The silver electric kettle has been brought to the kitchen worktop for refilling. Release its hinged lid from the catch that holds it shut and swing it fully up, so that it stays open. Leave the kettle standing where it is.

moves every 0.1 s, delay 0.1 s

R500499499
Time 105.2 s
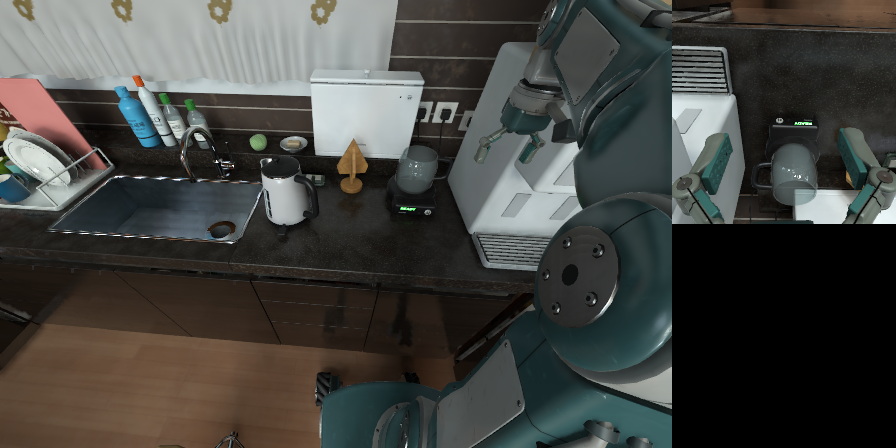C545 R575558347499600500400499500070

R495500502501499500500
R486501506502497501500
R476503511504495501500
R468505515505494502500
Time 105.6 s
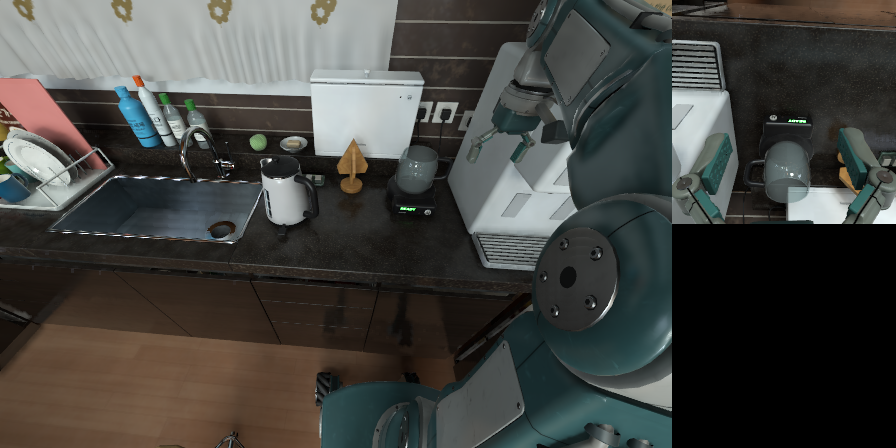C545 R571558349499600502400499497070

R461507519506493502500
R456509521506492503500
R454509522507491503500
R453510523507491503500
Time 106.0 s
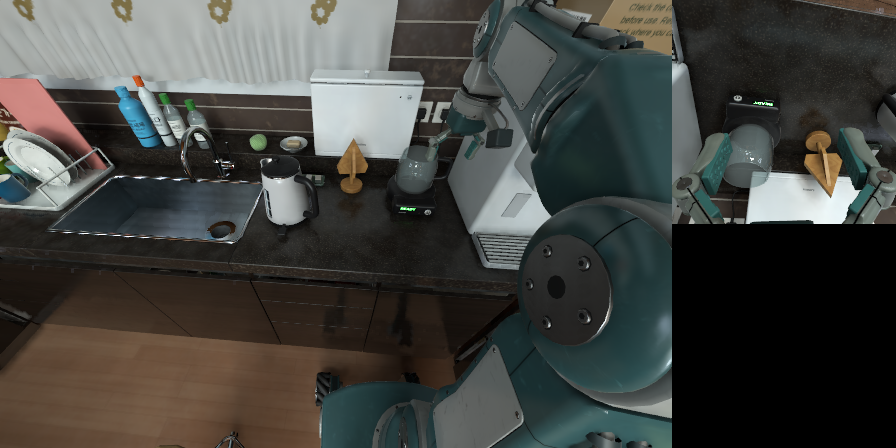C545 R554562357495599510401496485070

R453510523507491503500
R454510523507491503500
R454510523508491503500
R454511523508491503500
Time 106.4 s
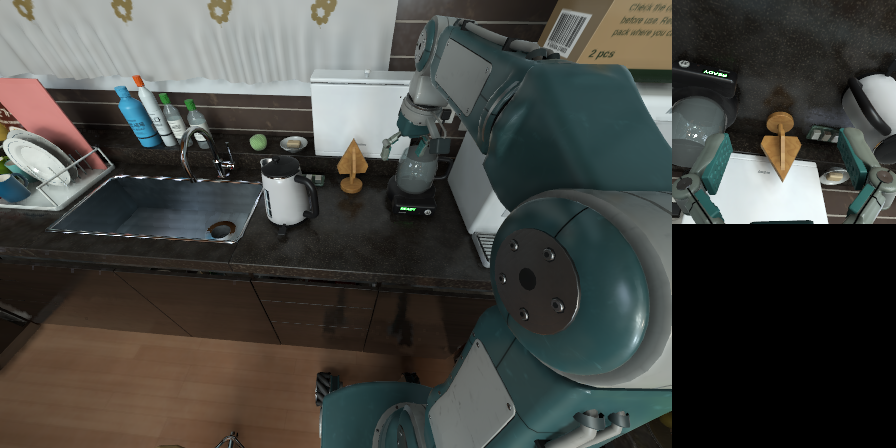C545 R536567366490598518404495474070

R454511522507491503500
R454512522507491503500
R454513522508491503500
R455513523508491503500
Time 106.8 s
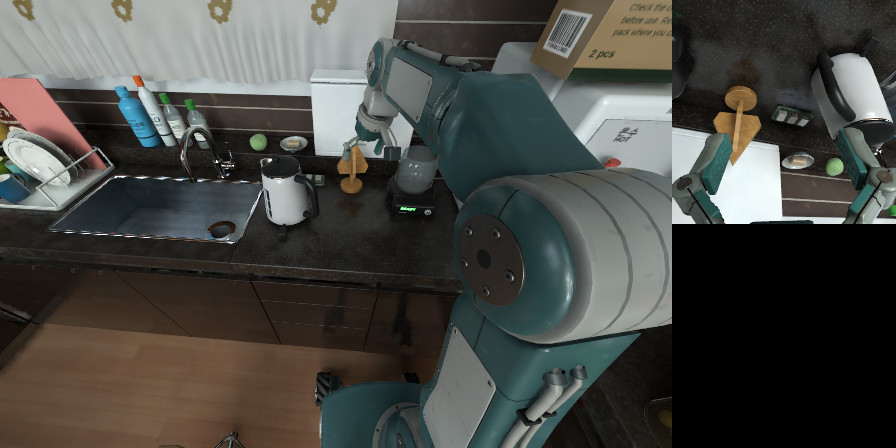C545 R513573377483595527409495459070

R455514523507491503500
R455514522507491503500
R456515522508491503500
R456516522508491503500
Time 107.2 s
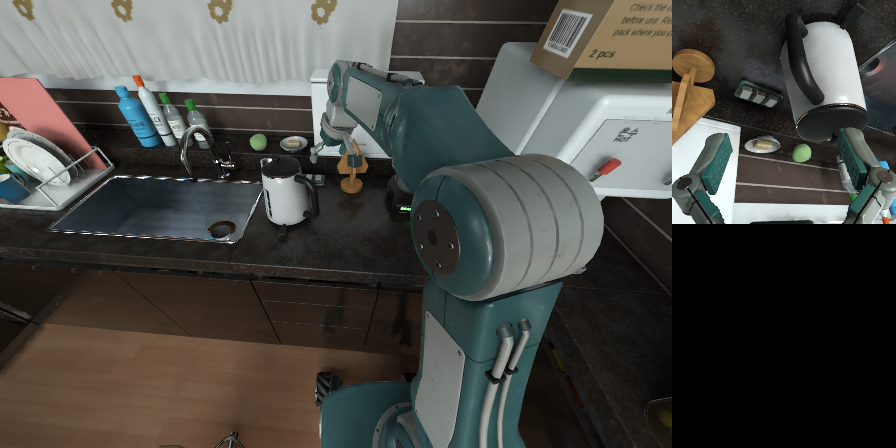C545 R493580387475591534415497447070

R459516520507491503500
R464515517506492502500
R472512514505494502500
R480509511504495502500
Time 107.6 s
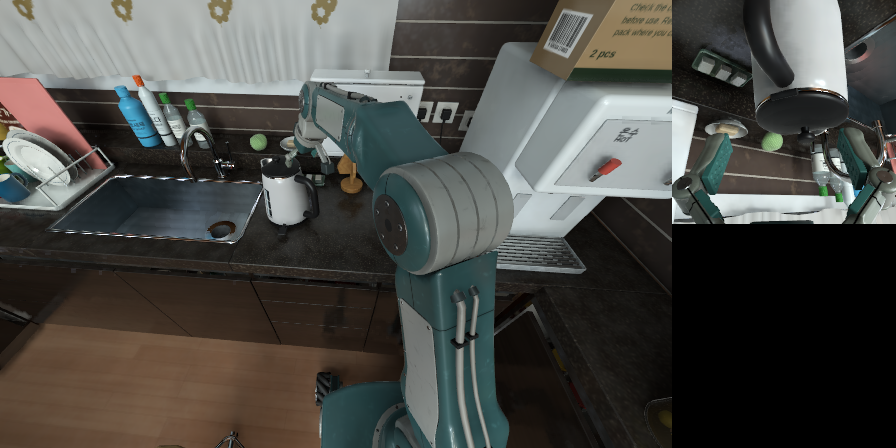C545 R476587395468587538422499437070

R488505506
R496500502502499501500
hold
R502498499
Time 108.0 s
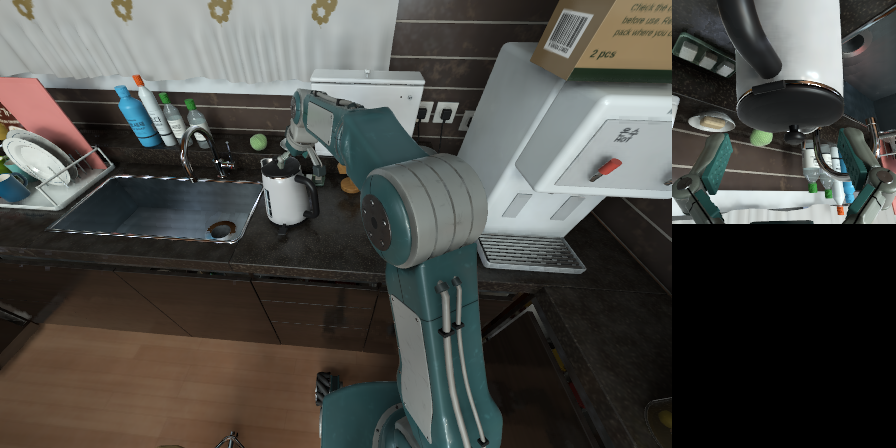C545 R471589398465585540425500434070

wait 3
R502497498
hold
R502497498
hold
hold
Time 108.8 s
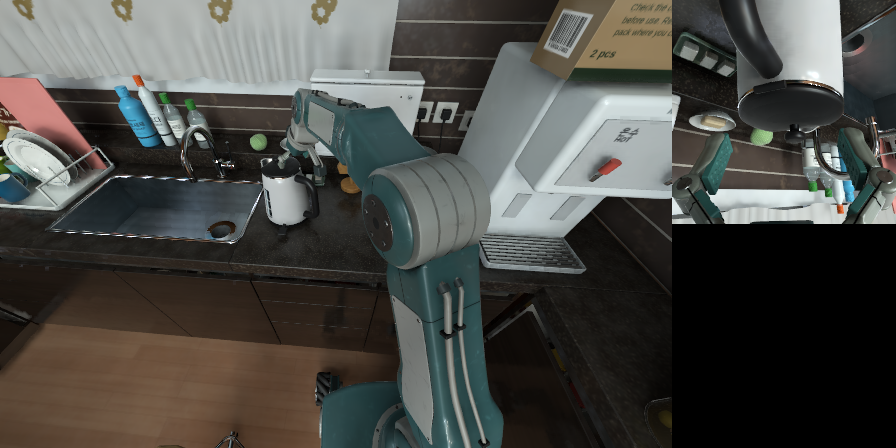C545 R471589398465585540425500434070

R494498506
R486499513500499500487
R479502519
R475503523500499500477
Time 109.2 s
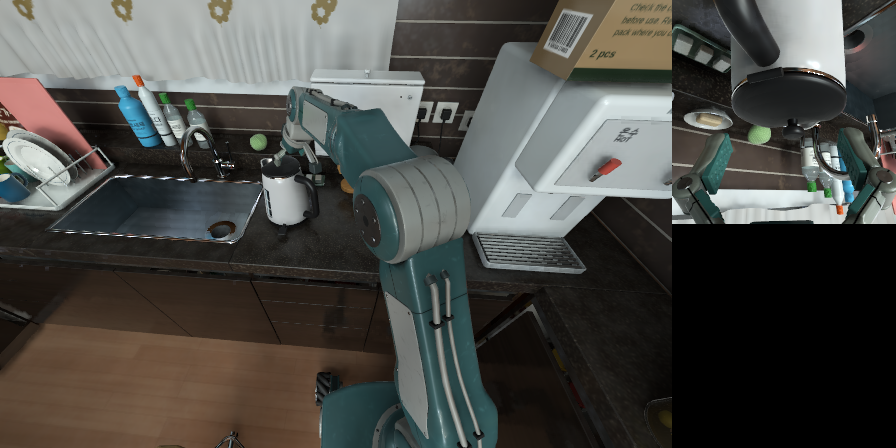C545 R467589402465585540425500433067

R476507522
R481509517500500501494
R488509512500500501500
R493508507
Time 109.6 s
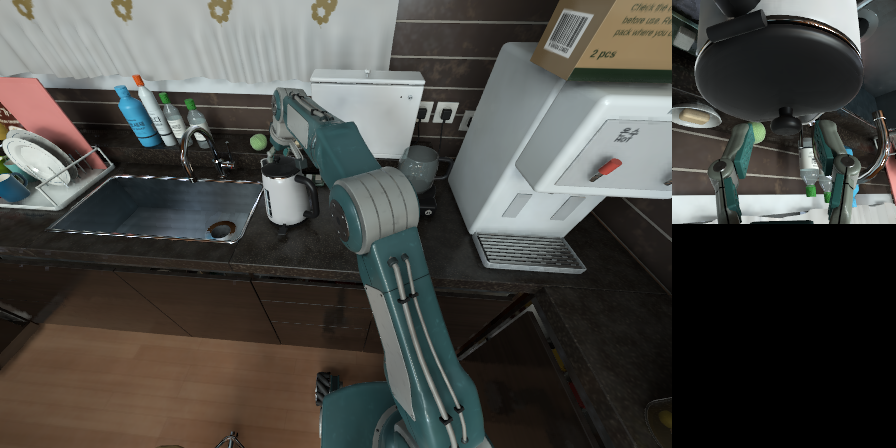C545 R458592410465585539426500433042

R497504503
hold
hold
hold
R501498499500500500460
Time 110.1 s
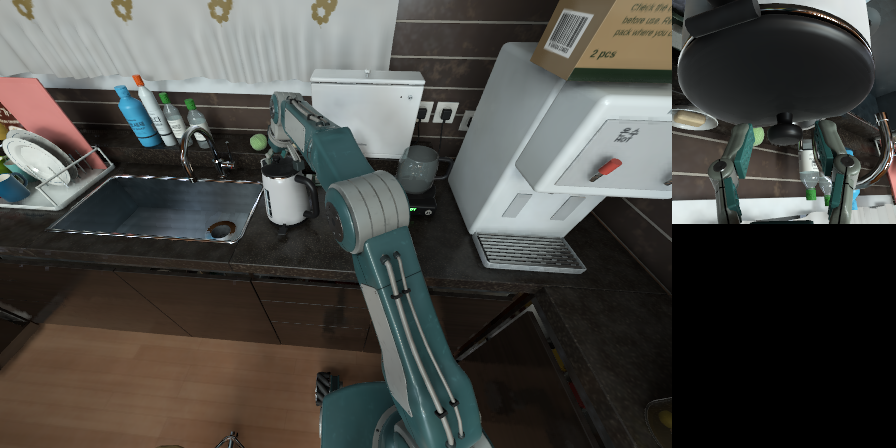C545 R456595412464585539426500433042

R501498499500500500460
R501498499500500500460
hold
hold
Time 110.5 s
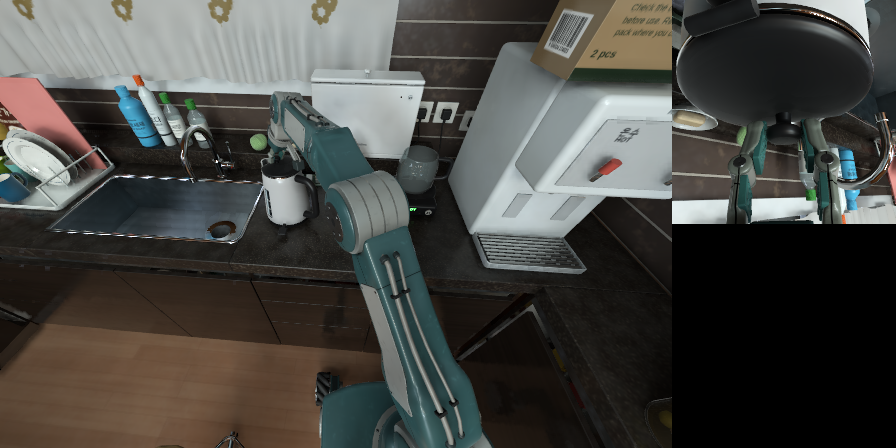C545 R456595412464585539426500433023

hold
R502496498500500501500
R503493498500500502500
R505488496498499504500
R508482495497499506500
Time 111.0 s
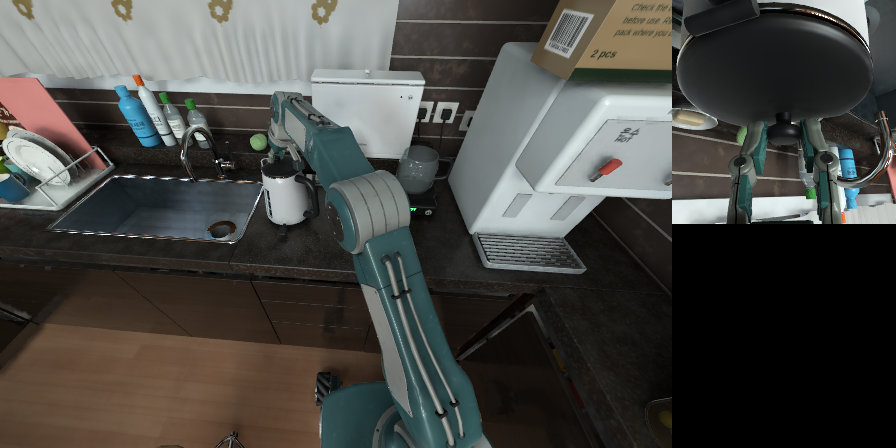C545 R456594412463585539426499433023

R511482493497498507500
R515480491497497507500
R517482489496496507500
R519484488497496507500
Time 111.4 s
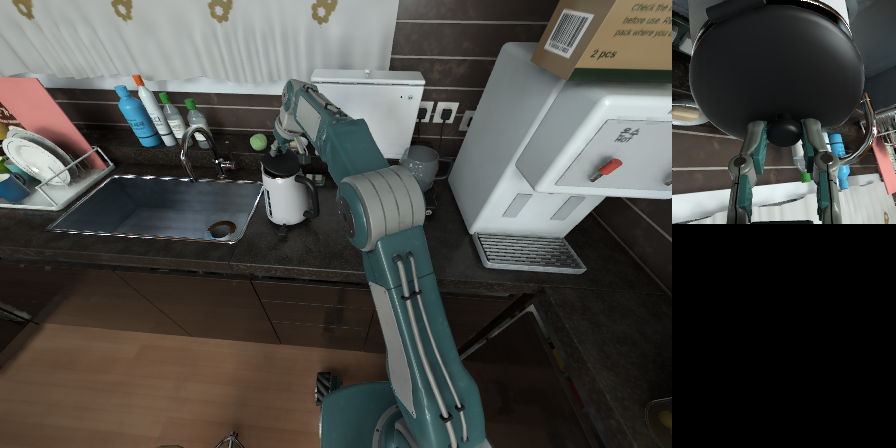C545 R460587410453582534429488431023

R520488486497495507500
R521491485498493507500
R521495486499492506500
R519498486499493505500
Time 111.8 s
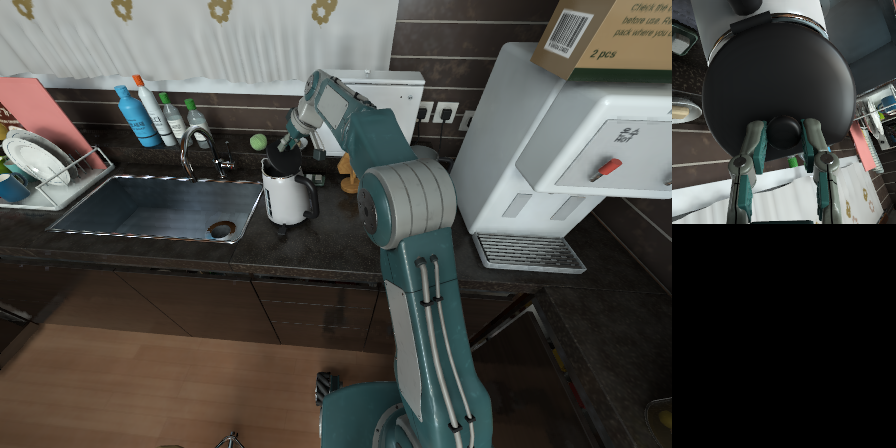C545 R467582405442577527436478426023

R516500489499494503500
R511502492500496502500
R506502495500498501500
R503501497
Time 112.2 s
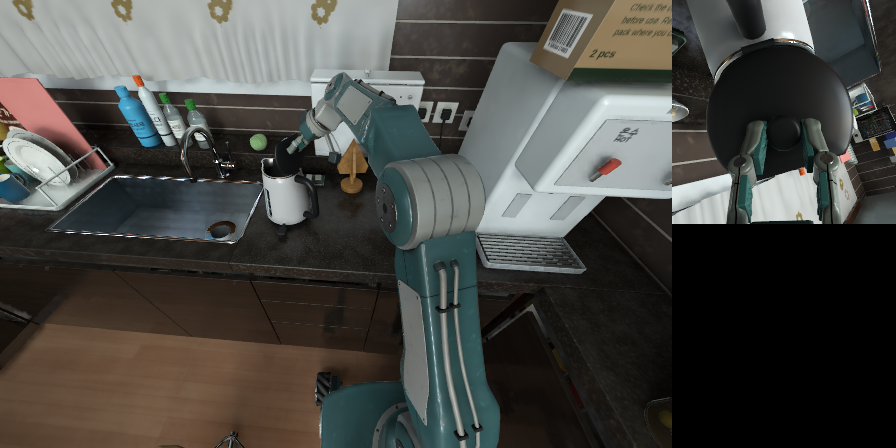C545 R473581401436573522444474421023

hold
hold
R501498499500500500500
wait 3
R501498499500500500525
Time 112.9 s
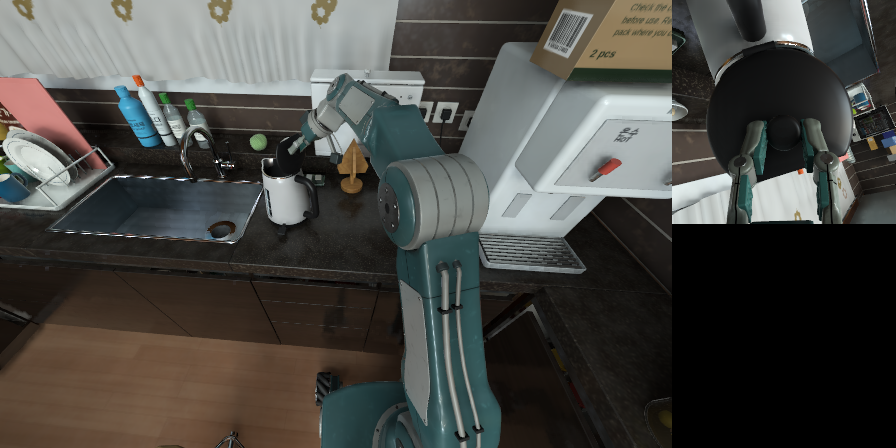C545 R474581401435573521445474421023

hold
hold
hold
hold
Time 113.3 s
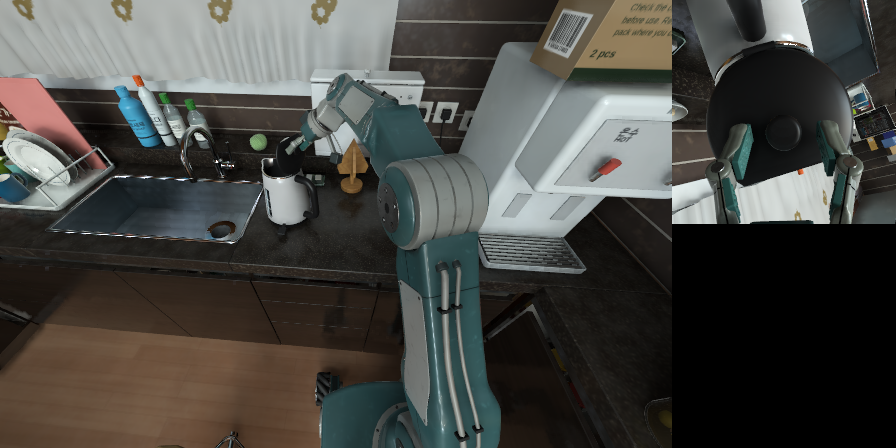C545 R474581401435573521445474421048

hold
R504496497500500500510
R510491494
R516483490500500500509
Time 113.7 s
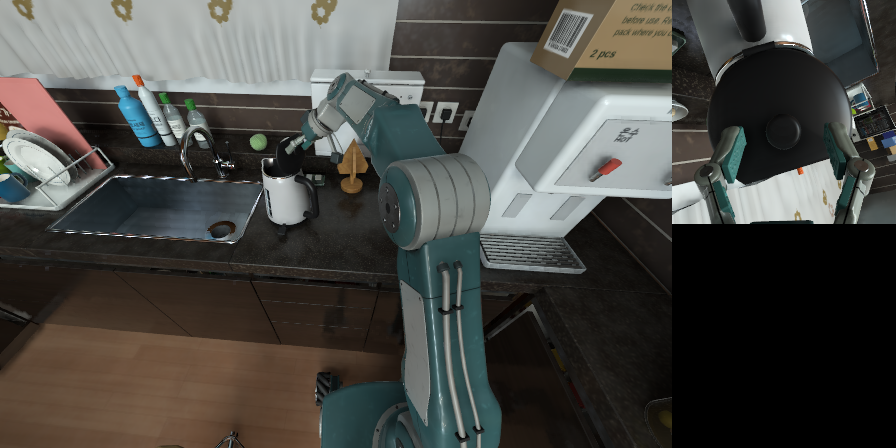C545 R475580400435573521445474421057

R522474483
R525468477500500500505
R525467472
R522471472500499500503
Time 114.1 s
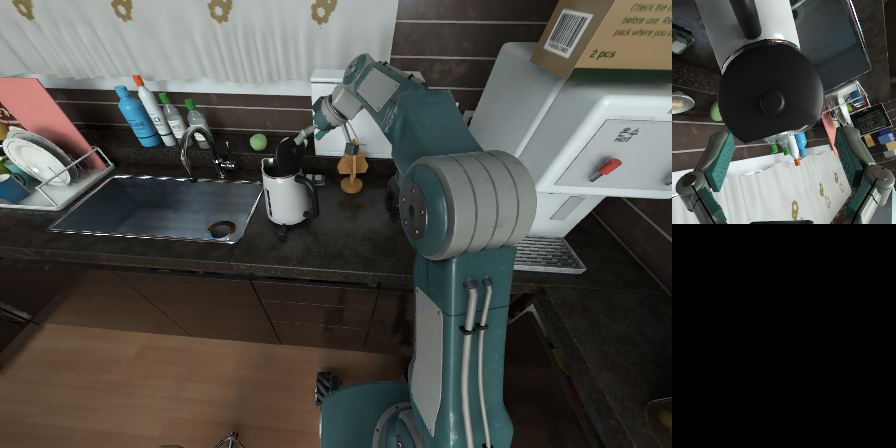C545 R483571394435573522445474421067

R517477476
R511484482499500500500
R505491490
R502497497
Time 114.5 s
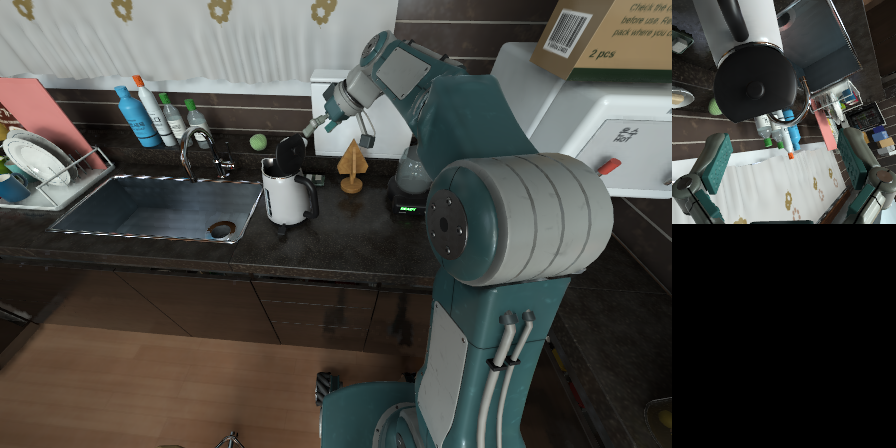C545 R490562384435573521445474420070

hold
hold
hold
hold
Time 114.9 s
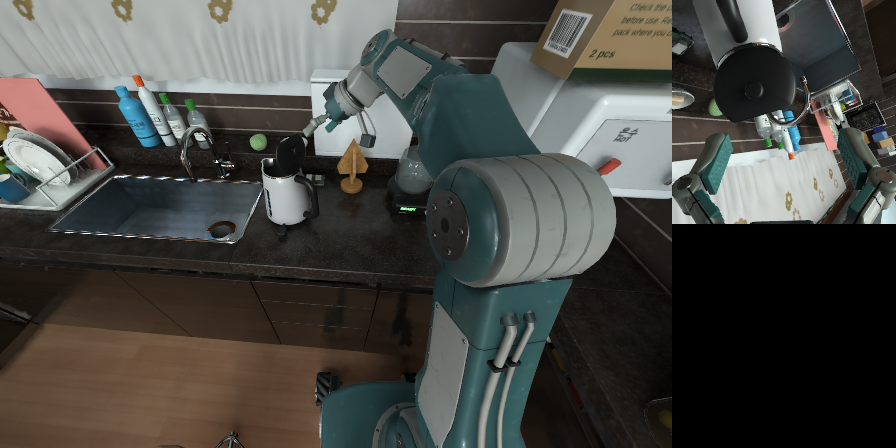C545 R490561384435573521445474421070

hold
hold
hold
hold
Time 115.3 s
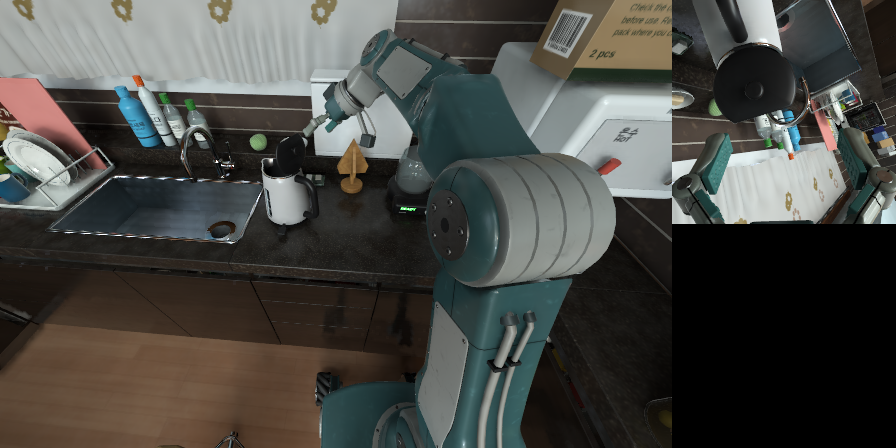C545 R490561384435573521445474421070

hold
hold
hold
hold
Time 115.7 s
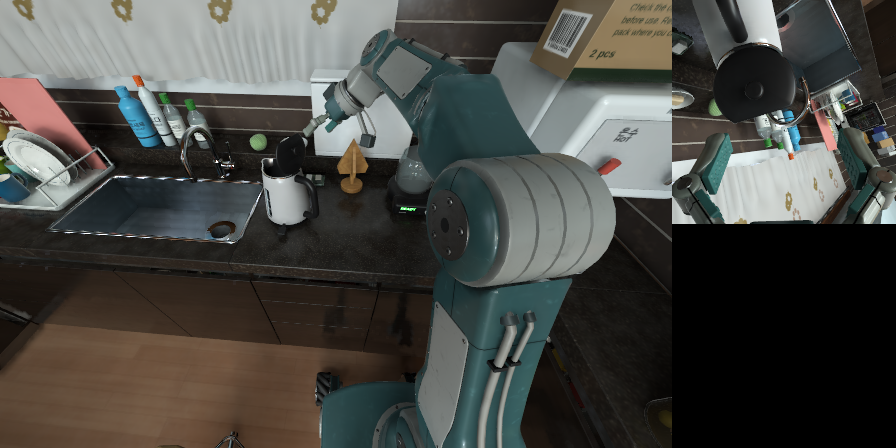C545 R490561384435573521445474421070

done
